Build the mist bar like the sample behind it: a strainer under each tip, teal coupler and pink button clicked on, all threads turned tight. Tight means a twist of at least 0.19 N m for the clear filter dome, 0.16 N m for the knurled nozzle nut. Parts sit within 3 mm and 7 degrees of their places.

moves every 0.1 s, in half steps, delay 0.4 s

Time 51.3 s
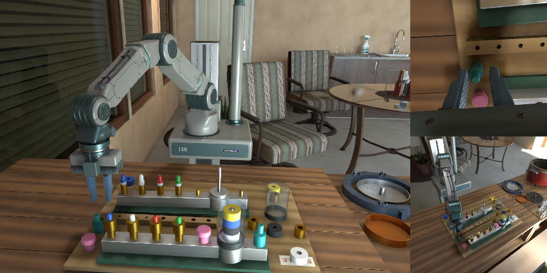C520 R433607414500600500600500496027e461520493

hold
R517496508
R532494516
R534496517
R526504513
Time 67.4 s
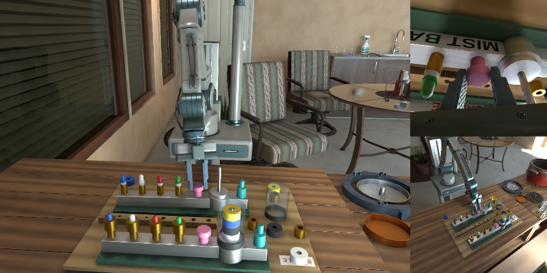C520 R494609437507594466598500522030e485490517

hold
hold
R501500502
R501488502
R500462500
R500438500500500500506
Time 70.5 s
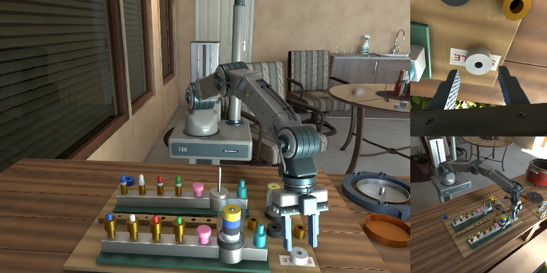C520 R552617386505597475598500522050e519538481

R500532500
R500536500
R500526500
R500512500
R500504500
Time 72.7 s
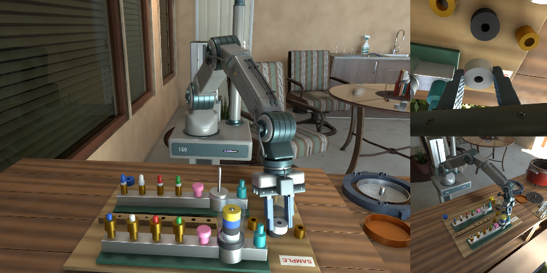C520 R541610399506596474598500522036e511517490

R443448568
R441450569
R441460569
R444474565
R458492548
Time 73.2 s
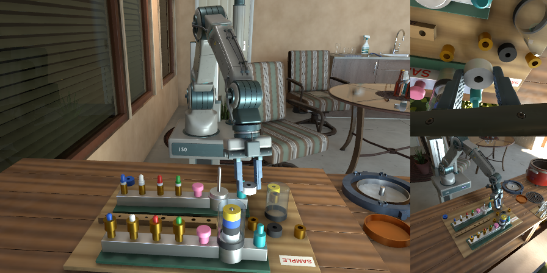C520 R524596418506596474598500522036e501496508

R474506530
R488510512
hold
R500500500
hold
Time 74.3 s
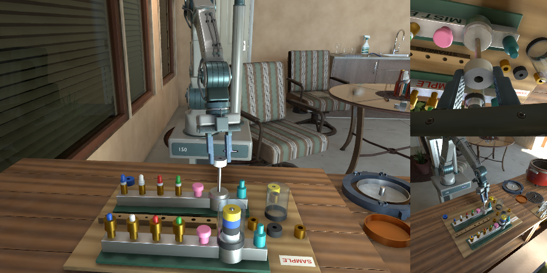C520 R509589437506597474598500522036e494485526

R500554500
R500556500
R500552500
R500538500
R498524501
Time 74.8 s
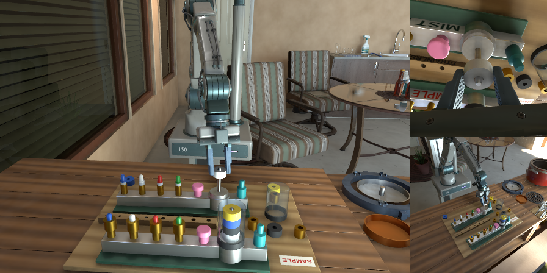C520 R509598437506597475598500522036e494487521

R498512501
hold
hold
hold
R500500500500500500514
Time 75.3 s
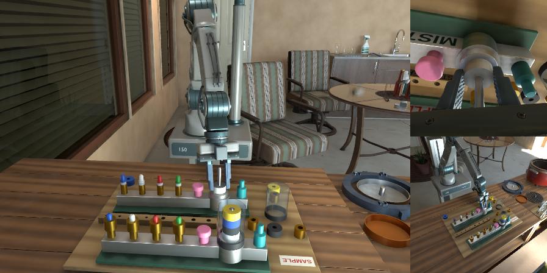C520 R508609437505597474598500522036e494491514

hold
hold
hold
R500484500
R500456500
R501432502
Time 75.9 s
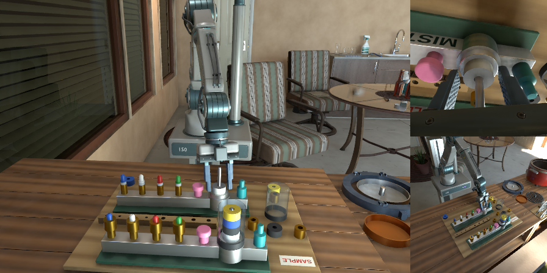C520 R508609437505597474598500522050e494491514

R500418500
R516426486504500500500
R541450466510500502500
R566484448515500504500
R575512439517500503500
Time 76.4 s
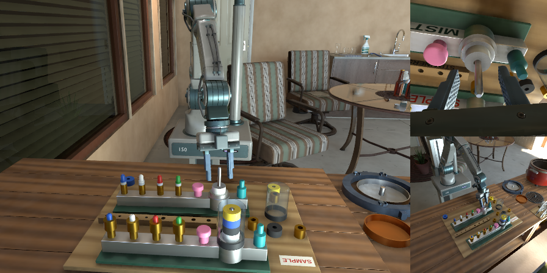C520 R509599437505596474598500522050e494488519

R575530439517500503500
R575536439515500504500
R574540442515500504500
R571546443514500502500
R555562453512500501500
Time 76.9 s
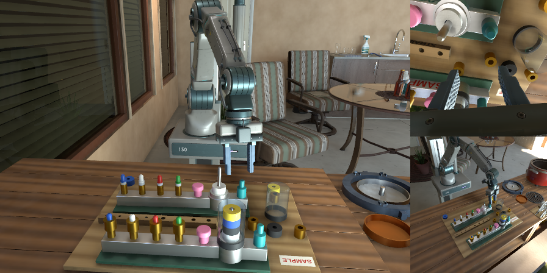C520 R523592425503599486598500522050e499493512

R537582470
R519580485503500501500
R509556491
R506532495
hold
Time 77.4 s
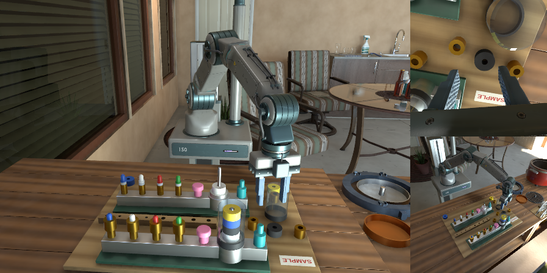C520 R541606411500600499598500522050e511516491

R500500500
hold
hold
R500516500
R500532500
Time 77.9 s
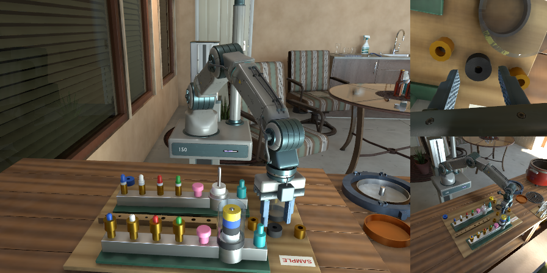C520 R543617409500600500598500522050e514525486

R500536500
R500526500
R500512500
hold
hold
R500500500500500500482
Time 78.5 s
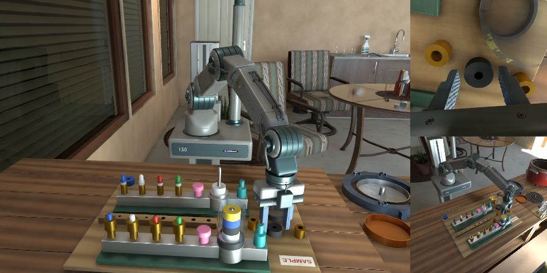C520 R543622409500600500598500522050e515527485

hold
hold
hold
hold
hold
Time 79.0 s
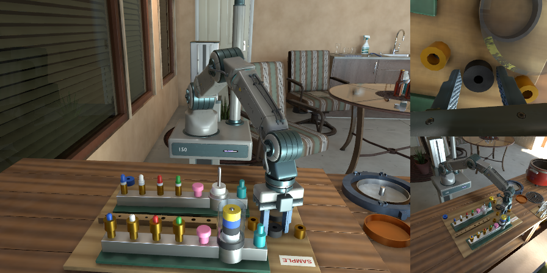C520 R543624409500600500598500522035e515528485

R495472504
R489442509
R483416512
R479408516
R468412526e467438535
R454424539
R438440548
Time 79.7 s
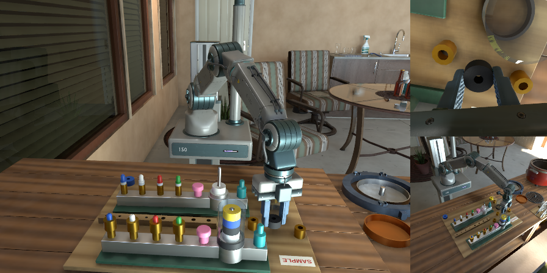C520 R541616410500600499598500522035e514524486

R433452555
R427458557
R427460557
R429468557
R435480554
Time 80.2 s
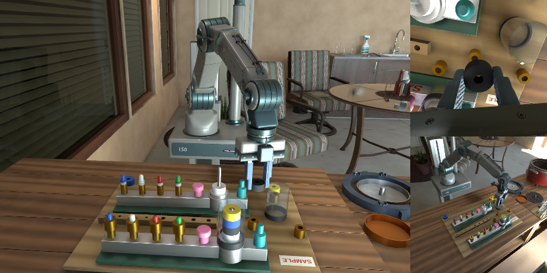C520 R530596420500600499598500522035e505507497

R452498540
R470510525
R486510508
hold
R500500500
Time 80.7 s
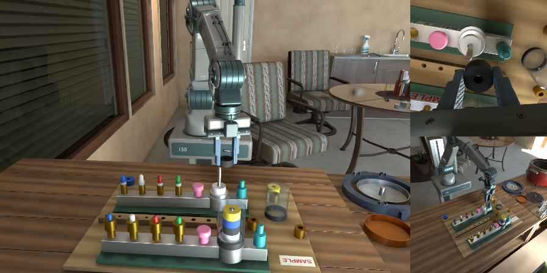C520 R511587435500600499598500522035e496492513

hold
R500502500
R500510500
R500520500
R500532500
R500542500
R500550500
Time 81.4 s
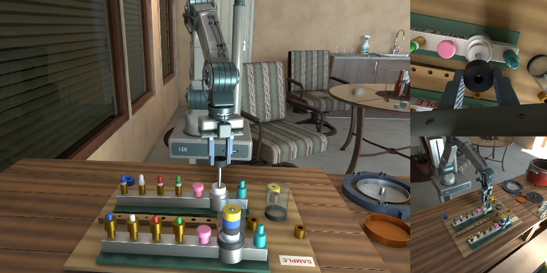C520 R509589437500600500598500522035e494491515

R500552500
R500542500
R501528502
R501512502
hold
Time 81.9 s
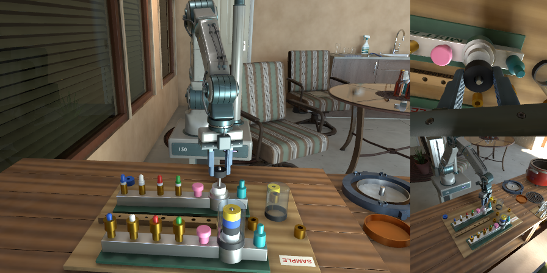C520 R508599437500600500598500522035e495494511

hold
R500500500500500500515
hold
hold
hold
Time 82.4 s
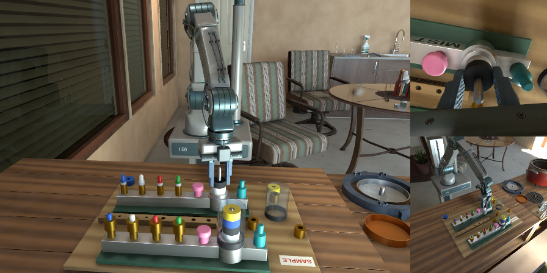C520 R509605437500600500598500522035e495496508

R500494500
R500472500
R498446501
R487426506
R473426512500502500500
R445456525500506500500
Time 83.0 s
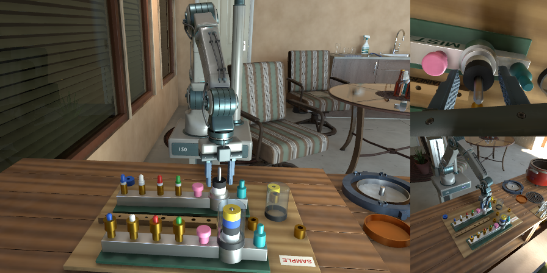C520 R509605437500600500598500522050e495495508

R423494538502508499500
R412522543502508499500
R409534542500510500500
R410540543501510502500
R412540543500508500500
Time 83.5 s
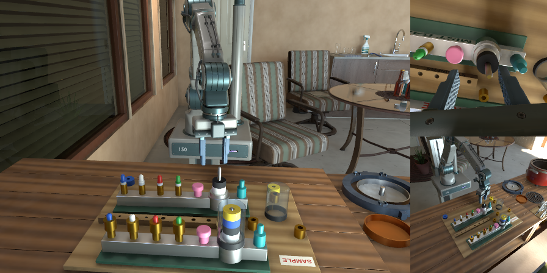C520 R502589440500600499598500520050e492489518

R412538543500508500500
R410538543500510500500
R412538543501510502500
R412538543501510502500
R412538543500508500500
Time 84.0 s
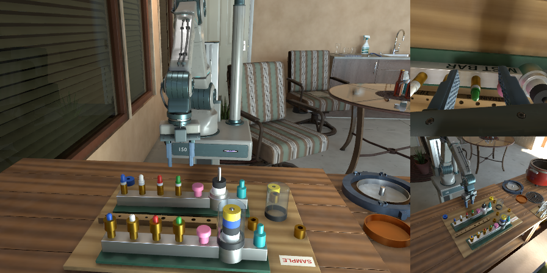C520 R478598452500600500599500512050e484487523

R412540543500508500500
R413538540500510500500
R418534537500508500500
R439526530500506500500
R463516519501504502500
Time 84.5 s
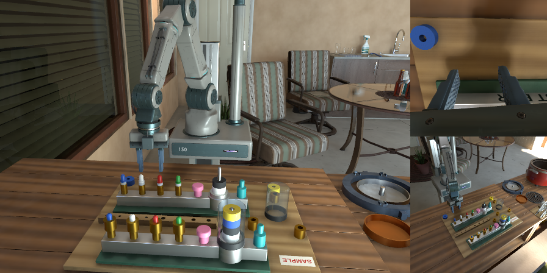C520 R454608463500600500600500503050e475488523

R484508507501502502500
R495502502
hold
hold
R499516498
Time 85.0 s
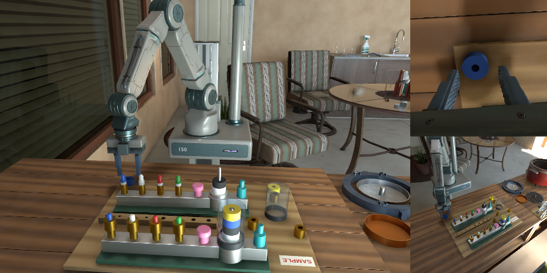C520 R436616472500600500600500496050e465491523

R499532498
R500534500
R502526499
R502514499
hold
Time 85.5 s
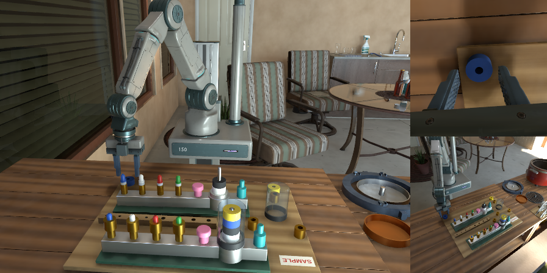C520 R435619472500600500600500496050e464493521

hold
R500500500500500500482
R500500500
hold
hold
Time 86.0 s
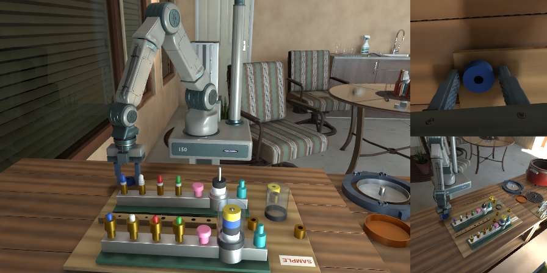C520 R436624472500600500600500496050e463495518

hold
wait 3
R520482491
R544466480
R567456469
R579454462
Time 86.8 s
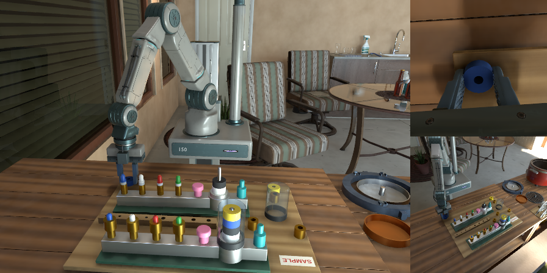C520 R436624472500600500600500496035e463495518

R585454459
R585454461
R585454459
R585456459
R586456458
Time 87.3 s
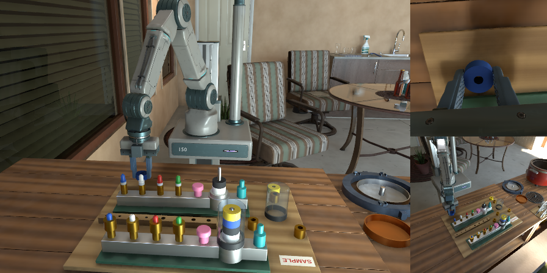C520 R451614465500600500600500496035e472491520

R587454460
R585454459499500498500
R585454459
R585456459
R585456459
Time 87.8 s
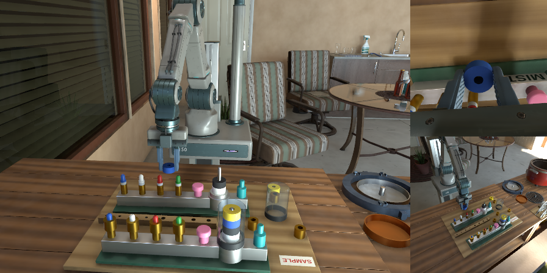C520 R474602454499600500600501496035e484487522

R585464459
R580476463
R560494473
R536510482
R514512492
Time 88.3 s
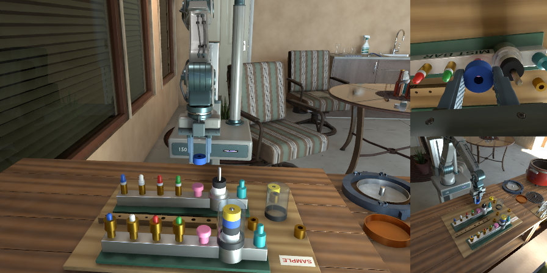C520 R499589441500600500600500496035e494488519

R504504498
hold
hold
R499512498
R500524500
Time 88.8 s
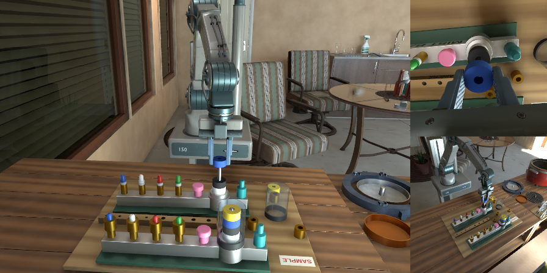C520 R508589437500600500600500496035e497491515

R498538501
R498546501
R500542500
R500532500
R500516500
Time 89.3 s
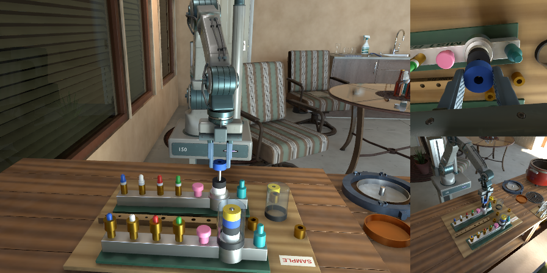C520 R509593437500600500600500496035e497491514

hold
hold
R500500500500500500515
hold
hold
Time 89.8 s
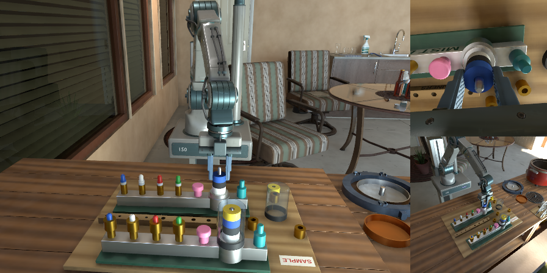C520 R508601437500600500600500496035e497494510

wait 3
R500494500
R500470500
R504446505
R530438517
R558450531
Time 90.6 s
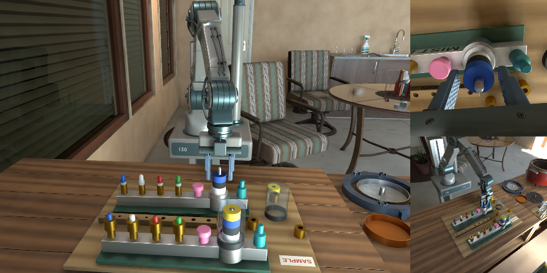C520 R508601437500600500600500496050e497494510

R575492538
R579534543
R579560543
R579564543
R578564541
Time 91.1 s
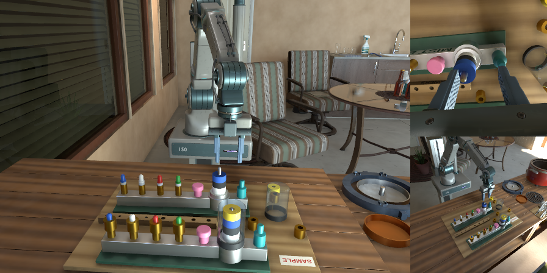C520 R517589441500600500600500496050e499489517

R578564541
R576562540
R572558537
R554544530
R535528519
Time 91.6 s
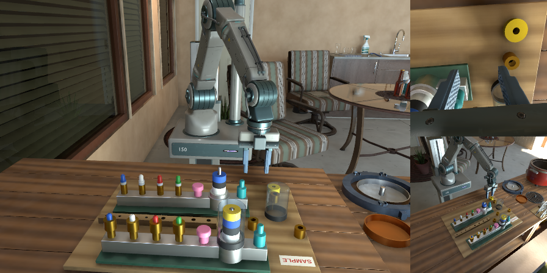C520 R538605453500600500600500496050e509491517

R515512509
hold
R500500500
hold
R500502500
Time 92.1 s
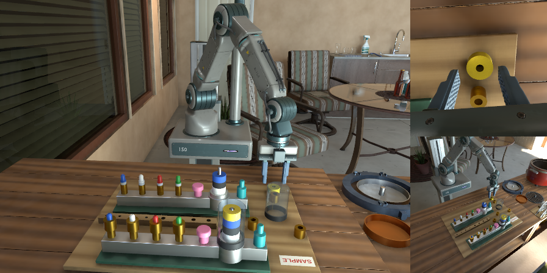C520 R553617461499600500600501496050e519495514

R500516500
R498530501
R500534500
R500526500
R498514501
hold
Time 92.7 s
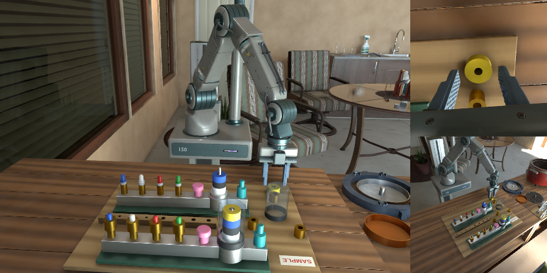C520 R553619461500600500600500496050e519496513

hold
R500500500500500500483
hold
hold
hold
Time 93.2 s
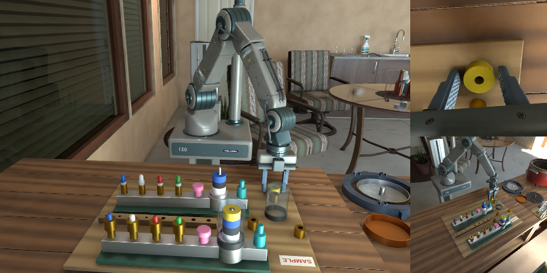C520 R553624461500600500600500496050e521499510

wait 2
R490474493
R476448487
R454434477
R439434468
R432436463
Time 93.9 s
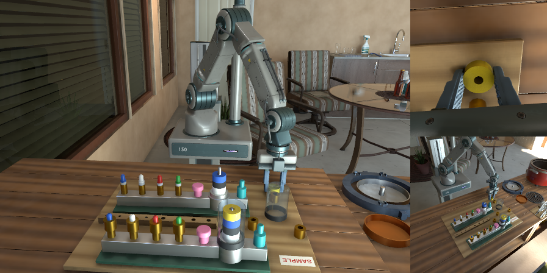C520 R552624461499600500600501496037e521499510

R428440463
R427440461
R427440461
R428440463
R430442462
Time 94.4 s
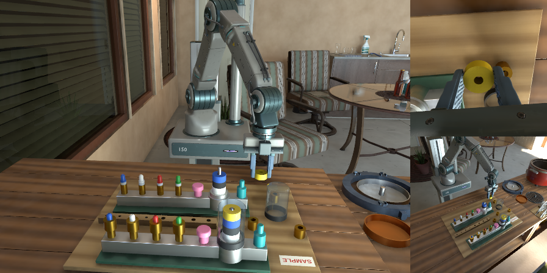C520 R536605452500600500600500496037e509491516

R429454460
R431472464
R445494472
R465506481
R484508490
